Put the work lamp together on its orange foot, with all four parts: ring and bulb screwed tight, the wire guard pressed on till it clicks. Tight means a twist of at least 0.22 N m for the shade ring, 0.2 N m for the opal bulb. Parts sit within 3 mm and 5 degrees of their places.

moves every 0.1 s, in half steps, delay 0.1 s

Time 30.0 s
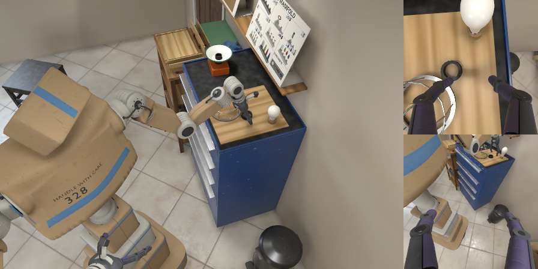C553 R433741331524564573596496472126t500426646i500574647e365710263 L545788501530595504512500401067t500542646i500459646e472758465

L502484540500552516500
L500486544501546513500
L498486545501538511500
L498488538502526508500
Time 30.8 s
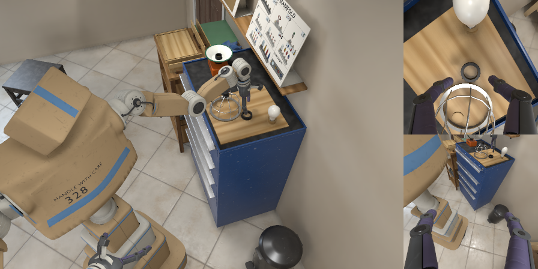C553 R432741331524564573596496472126t500426646i500574647e365710263 L545785513519598495476499403067t500542646i500458646e480741478

hold
L499516498
L501536497501500497500
L499544498
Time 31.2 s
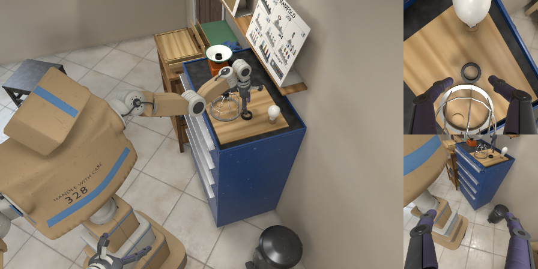C553 R433741331524564573596496472126t500426646i500574647e365710263 L546791513519598495476500403067t500542646i500458646e479742478

L499546498
L497542499
L496532497
L496520497
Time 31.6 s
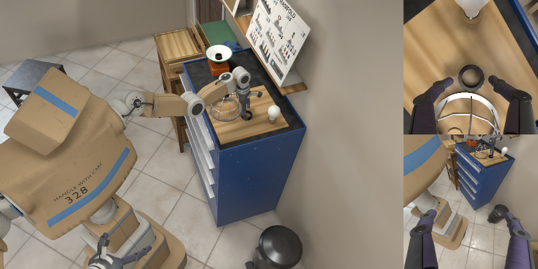C553 R433741331524564573596496472126t500426646i500574647e365710263 L546799513520598495476500403067t500542646i500458646e478744478

L496512500
L496504500
hold
hold
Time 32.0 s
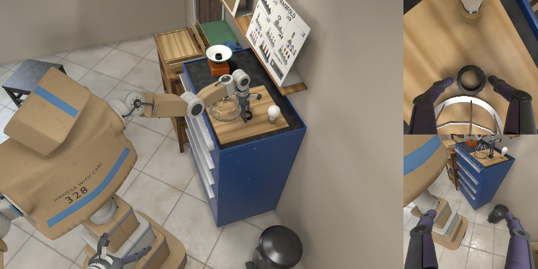C553 R432741331524564573596496472126t500426646i500574647e365710263 L546801513520598495476500403067t500542646i500458646e478744478

hold
Lt500488500i500512500
hold
Lt500498500i500504500
Lt500490498i500516497
Lt500480494i500529491
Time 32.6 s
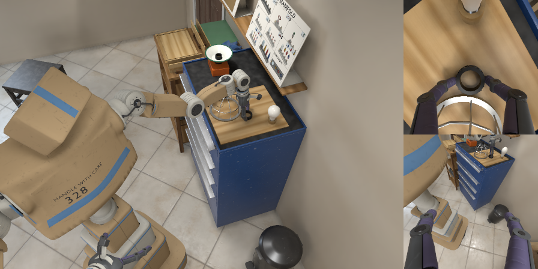C553 R433741331524564573596496472126t500426646i500574647e365710263 L546801513520598495476500403053t500535647i500466647e478744478

Lt500473491i500537486
L499490498t500476492i500533488
L501478497t500477493i500533489
L503462496t500479494i500531490
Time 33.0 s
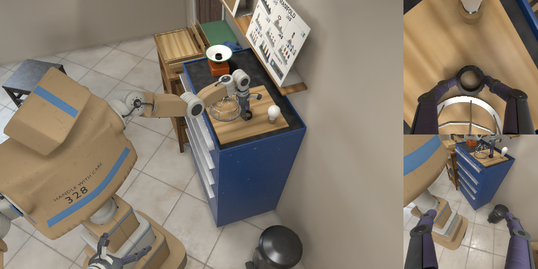C553 R433741331524564573596496472126t500426646i500574647e365710263 L546800513520598495476500403048t500532646i500468646e478744478

L506452494t500480495i500530491
L506444494500498500500t500481495i500529491
L503440496500496500500i500528492
L499434498500490500500t500481495
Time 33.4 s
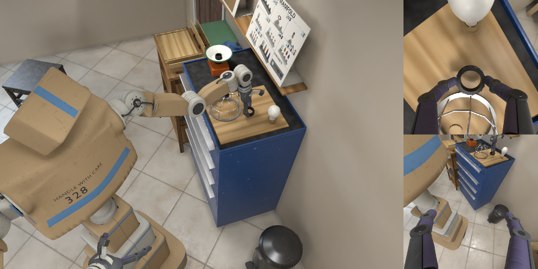C553 R433741331524564573596496472126t500426646i500574647e365710263 L548788512520598496478501403048t500532646i500468646e481741477

L498432501500480500500
L497434502500474500500t500482495i500527492
L496444500498472501500
L497456499497474499500
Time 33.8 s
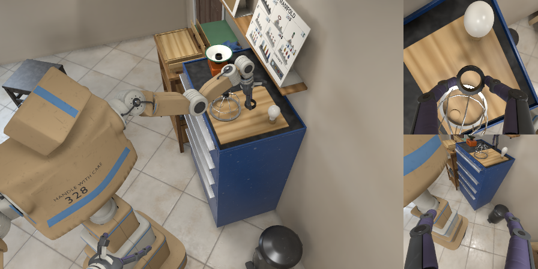C553 R432741331524564573596496472126t500426646i500574647e365710263 L548777513520598499492501400048t500532646i500468646e482738477

L498470501500480500500
L497480502500486500500
L496488500
hold
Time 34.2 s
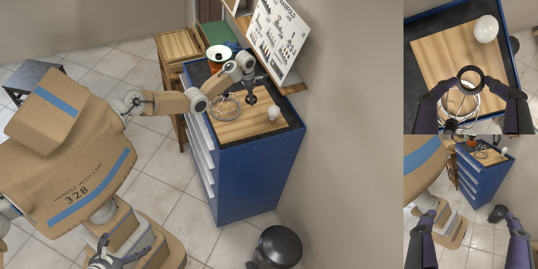C553 R433741331524564573596496472126t500426646i500574647e365710263 L549771513520598501506500400048t500532646i500468646e483737477

hold
hold
R496488500e509500504 L497488499e502488499
R496472500e513492507 L497472499e502472499
R496458500e516480507 L496454500e502458499
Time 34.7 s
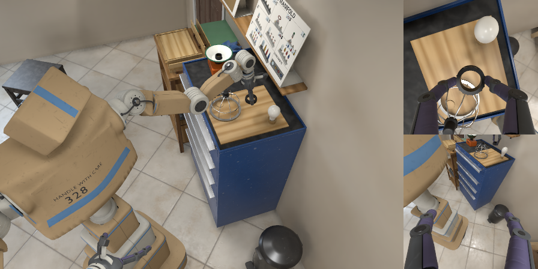C553 R432738331524564573596496471126t500426646i500574647e366710264 L549769513520598501506500400048t500532646i500468646e483735477

R496446500e516470507 L496444500e503450501
R496448500e516468507 L495446498e503450501
R497452499e513466507 L496450497e503452501
R497454499e513466507 L497452499e503452501
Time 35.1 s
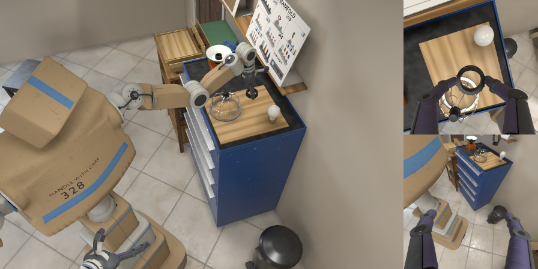C553 R432729331524564573596496471126t500426646i500574647e368703265 L549759513520598501506500400048t500532646i500468646e483724477

R496462500e510472506 L496462500e502456499
R496474500e508480507 L496472500e501462497
Re507494505 L495488498e502480499
hold
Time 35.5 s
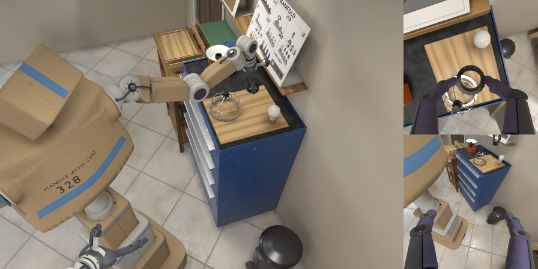C553 R433722331524564573596496472126t500426646i500574647e369699266 L549753513520598501506500400048t500532646i500468646e483717477

hold
hold
hold
B499501500
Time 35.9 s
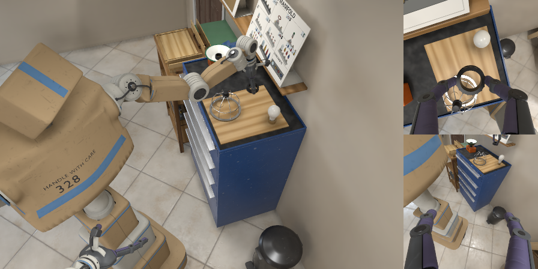C553 R433722331524564573596496472126t500426646i500574647e369699266 L549753513520598501506500400048t500532646i500468646e483718477

B496505502
B491510504
B486516505
B482522507
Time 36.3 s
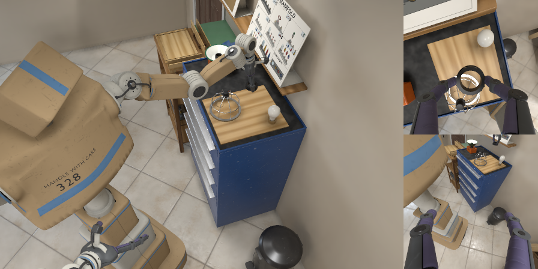C553 R433722336523563574596496473126t500426646i500574647e370699271 L547753519520598502507500400048t500532646i500468646e482718484

B478527509
B474531511
B471534512
B469537512
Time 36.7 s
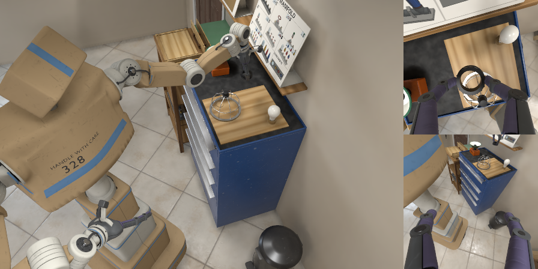C553 R433722358521564574597496476126t500426646i500574647e372699288 L541753545520598502510500401048t500532646i500468646e478718504

B467540513
B465542514
B465541514
B465540514
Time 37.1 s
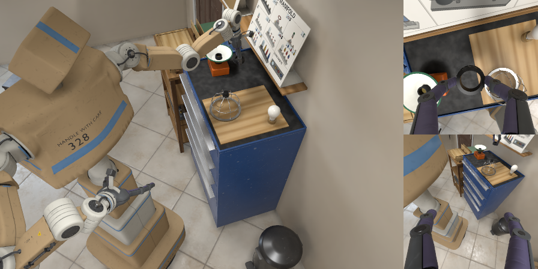C553 R433722380518564575598496479126t500426646i500574647e375699310 L534753571520598503514500401048t500532646i500468646e472718530

B467538513
B469537512
B473533511
B476529510
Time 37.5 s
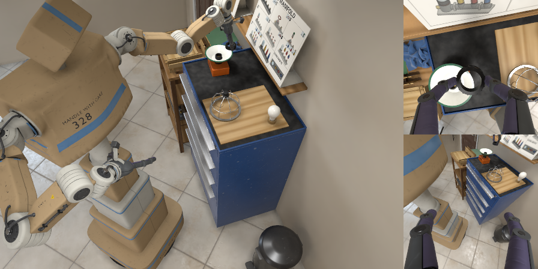C553 R432722405515564576599496483126t500426646i500574647e376699330 L525753600520598504518500402048t500532646i500468646e465718554

B480524509
B485518506
B489513504
B494507502
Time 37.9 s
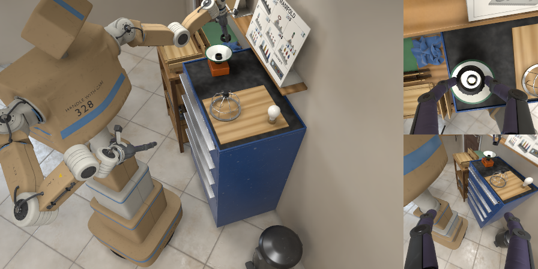C553 R431722415514564576599496485126t500426646i500574647e377699341 L521753611520598504520500402048t500532646i500468646e461718566

hold
hold
hold
hold
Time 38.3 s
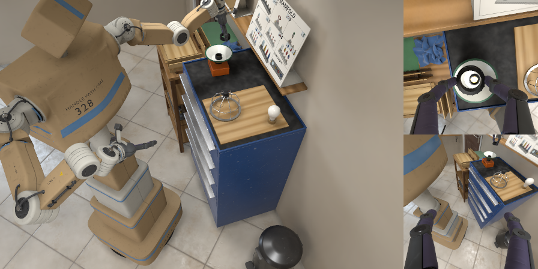C553 R431722415514564576599497485126t500426646i500574647e377699342 L521753611520598504520500402048t500532646i500468646e461718567

hold
L489512497500490500500
L481528490500480500500
L475544484500474500500
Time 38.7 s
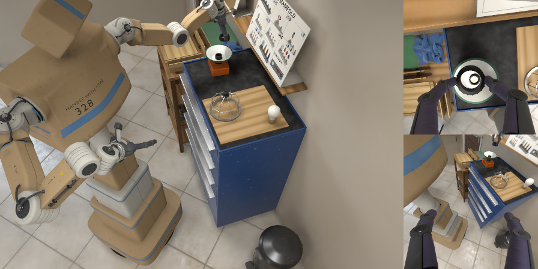C553 R431722415514564576599496485126t500426646i500574647e377699342 L519756611519598505526500404048t500532646i500468646e459721566

L470558483500472500500
L472558486500472500500
L479550491500476500500
L485538494501482502500
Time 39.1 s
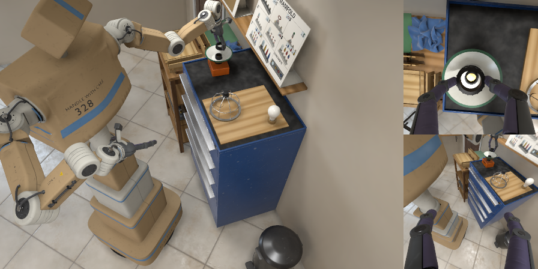C553 R431722415514564576599496485126t500426646i500574647e377699342 L514770608518598509547500412048t500532646i500468646e454731563

L491524496501486502500
L494510497
hold
hold
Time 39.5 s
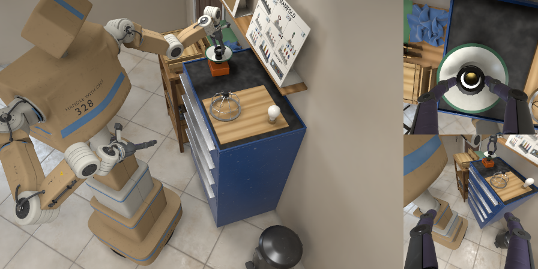C553 R431722415514564576599496485126t500426646i500574647e377699342 L513772608517598510551500414048t500532646i500468646e453732562

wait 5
L496498500
L494502497
L493506495
L493506495
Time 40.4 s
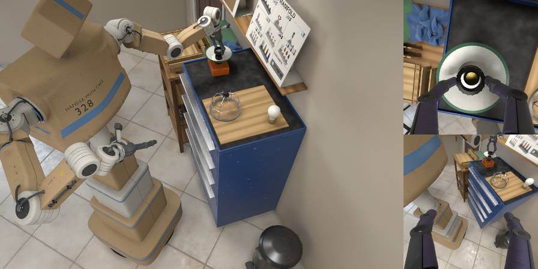C553 R431722415514564576599496485126t500426646i500574647e377699342 L513774607517598510551500414048t500532646i500468646e453733562

L494506497
L495506496
L496508497
L496508497
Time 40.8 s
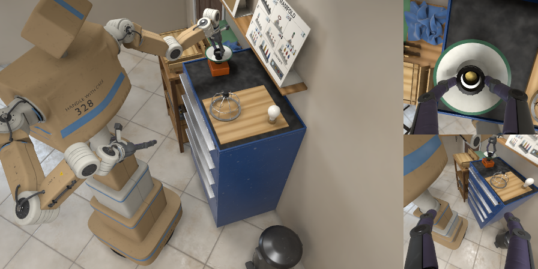C553 R431722415514564576599496485126t500426646i500574647e377699342 L513776607517598510551500414048t500532646i500468646e452734561

L496506497
L497506499
L496506500
L496506500
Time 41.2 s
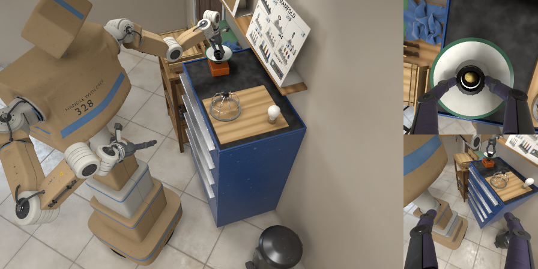C553 R431722415514564576599496485126t500426646i500574647e377699342 L513778607517598510550500414048t500532646i500468646e452735560

L497508499
L496508497
L496506497
L497496499
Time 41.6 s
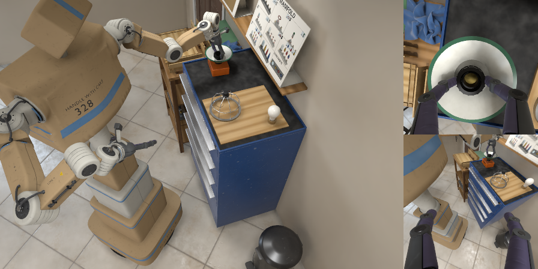C553 R431722415514564576599496485126t500426646i500574647e377699342 L513779607517598511550500414048t500532646i500468646e452735559

hold
hold
hold
hold
hold
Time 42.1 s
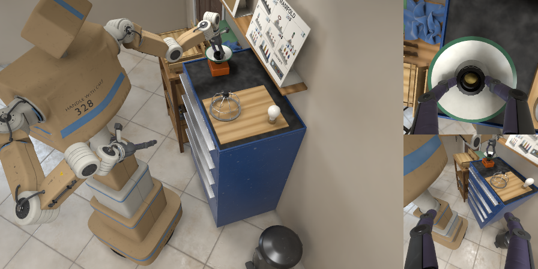C553 R431722415514564576599496485126t500426646i500574647e377699342 L513779607517598510550500414051t500534646i500467646e452735560

L496496500t500489498i500516496
Lt500498500i500503500
Lt500502500i500498500
Lt500503500i500496500
Lt500504500i500496500
hold
Li500498500
Li500498500
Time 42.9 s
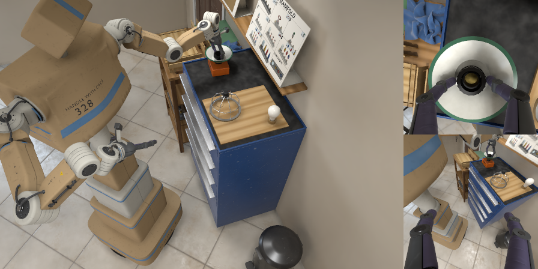C553 R431722415514564576599496485126t500426646i500574647e377699342 L513779607517598510551500414058t500538646i500464646e452735560

L497496499498500501500t500502500i500496500
L499494498492500511500
L500492500489488518500t500502500
L498492501487462517500
L496492500488438511500
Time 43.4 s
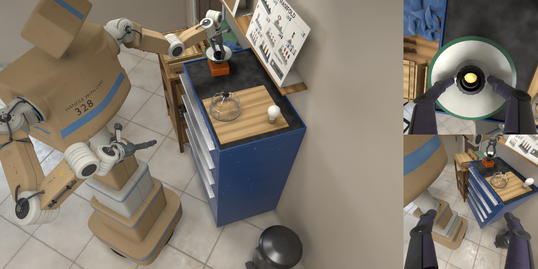C553 R431722415514564576599496485126t500426646i500574647e377699342 L513779607506600504561499421063t500540646i500460646e458727563

L496492500491422508500
L497494499494412506500
L496494497497410504500
L496494497500408500500
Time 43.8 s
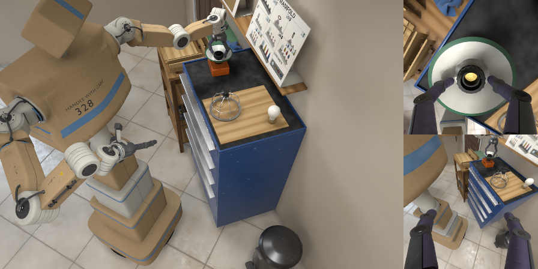C553 R431722415514564576599496485126t500426646i500574647e377699342 L513779607500600500593500464064t500540646i500460646e464717564

L495494498500410500500
L495496498500410500500
L496496497500414500500e511476499
L496496497500420500500
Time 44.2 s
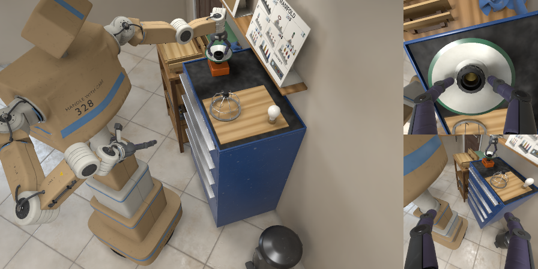C553 R431722415514564576599496485126t500426646i500574647e377699342 L513779607500600500595500530064t500540646i500460646e467711564

L495496498501434502500
L495494498500452500500
L496494497502474499500
hold
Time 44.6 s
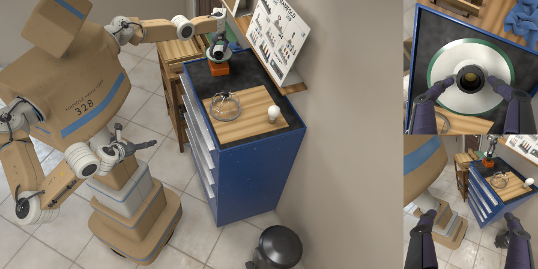C553 R431722415514564576599496485126t500426646i500574647e377699342 L513778607500600500573500568064t500540646i500460646e468708564

hold
hold
hold
hold
L493496495
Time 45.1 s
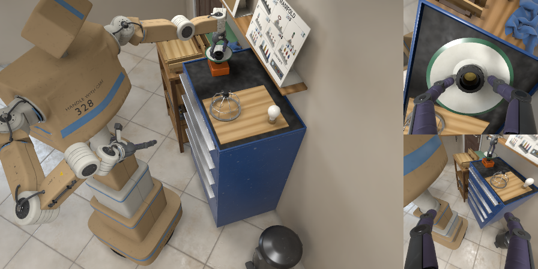C553 R431722415514564576599496485126t500426646i500574647e377699342 L513779607500600501573500569064t500540646i500460646e468708564

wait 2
L495496498
hold
Lt500496500i500504500
Lt500498500i500502500
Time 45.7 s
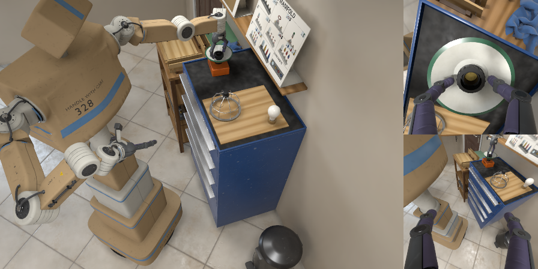C553 R431722415514564576599496485126t500426646i500574647e377699342 L513779607500600501573500569061t500539646i500461646e468708563

Lt500491499i500514499
Lt500495500i500505500
Lt500495500i500505500
Lt500494499i500509499
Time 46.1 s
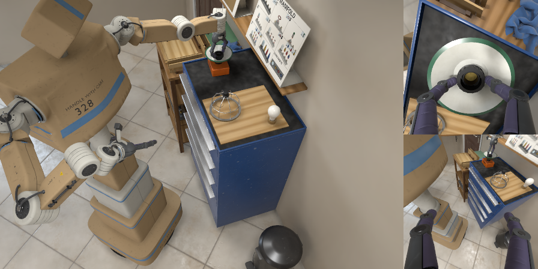C553 R431722415514564576599496485126t500426646i500574647e377699342 L513779607500600501573500569050t500534646i500467646e468708563

Lt500484496i500524494
Lt500475492i500536487
L495496498500504500500
L495496498500538500500t500476493i500534488
L495496498500584500500t500478494i500532489
L495496498500608500500i500531490e487534498
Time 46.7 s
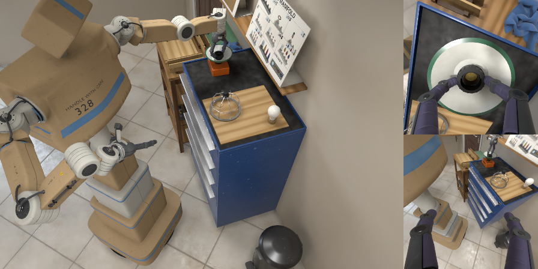C553 R431722415514564576599496485126t500426646i500574647e377699342 L513779607500600501590500543048t500533645i500469646e467710563

L494496497500612500500t500479494i500530490
L494496497500614500500t500480495i500529491
L495496498499616498500
L494496497497614499500i500528491
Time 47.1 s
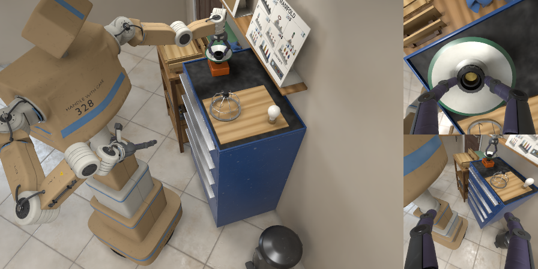C553 R431722415514564576599496485126t500426646i500574647e377699342 L513779607500600501592500461048t500533646i500469646e463718564

L494496497500616500500
L495496496500614500500
L494496497500614500500
L494496497498614501500t500481495
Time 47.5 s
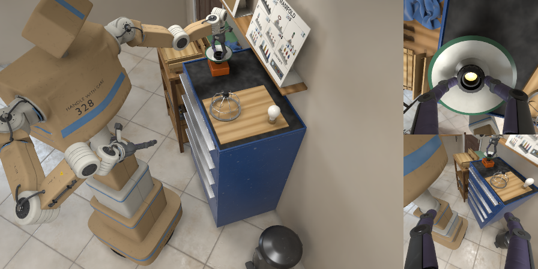C553 R431722415514564576599496485126t500426646i500574647e377699342 L513779607500600501542500409048t500533646i500468646e460723564

L494496497498616501500i500527492
L494496497499616498500t500482496
L494496497499614498500
L494496497498616501500i500527492
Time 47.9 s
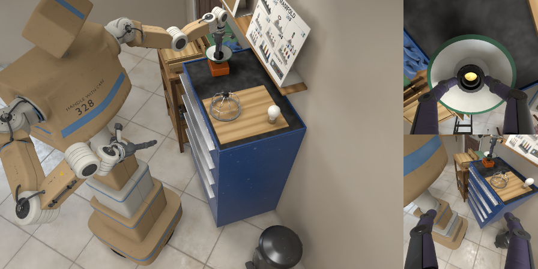C553 R431722415514564576599496485126t500426646i500574647e377699342 L513779607500600500448500414048t500532646i500468647e458725565

L495496498498614501500
L495496498497614499500t500484496i500526492
L495496498497616499500
L495496498500612500500t500485496i500525493e503470521
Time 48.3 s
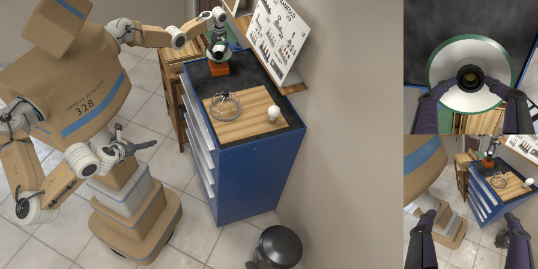C553 R431722415514564576599496485126t500426646i500574647e377699342 L513779607500600500401500483048t500532646i500468647e457722568

L495496498500612500500
L495496498498614501500
L495496498498616501500t500484496
L495496498498616501500
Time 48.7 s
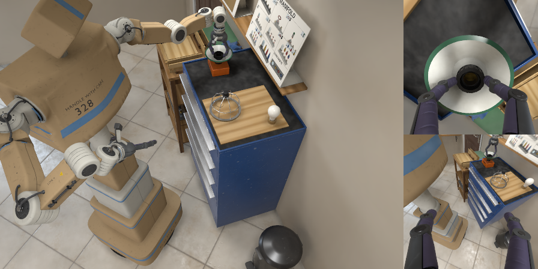C553 R431722415514564576599496485126t500426646i500574647e377699342 L513779607499600501416499555048t500532646i500467647e458715573

L494496497498612501500
L494496497498614501500
L495496498498614501500
L494496497500618500500
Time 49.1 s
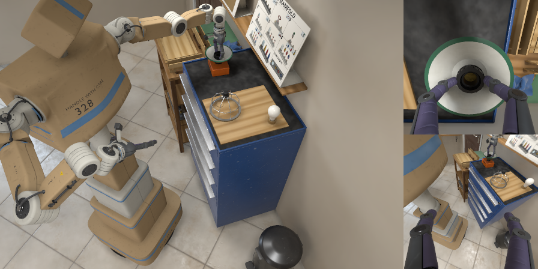C553 R431722415514564576599496485126t500426646i500574647e377699342 L513779607499600500485500599048t500532646i500468647e459708576

L494496497499616498500e503494501
L494496497500614500500
L494496497500612500500t500486497i500522494
L494496497500576500500t500494499i500509498
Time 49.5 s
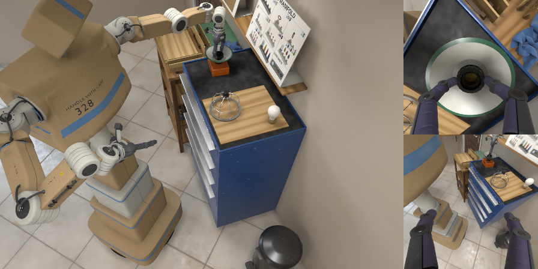C553 R431722415514564576599496485126t500426646i500574647e377699342 L513779607500600501566500575048t500532646i500468647e459706576

L494496497500528500500t500501500i500499500
Lt500502500i500497500
Lt500504500i500495500
L496496497499500498500t500505500i500493500
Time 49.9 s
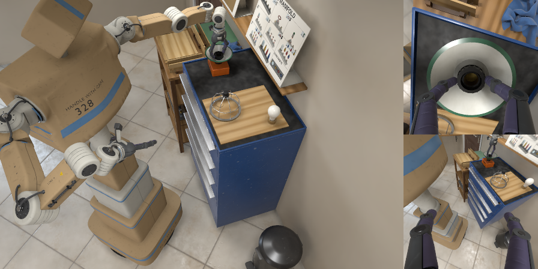C553 R431722415514564576599496485126t500426646i500574647e377699342 L512779607499600501581500558054t500536646i500465647e459706576

Lt500505500i500495500
L496496497500500500500t500502500
L496496497500496500500
L494496497500462500500
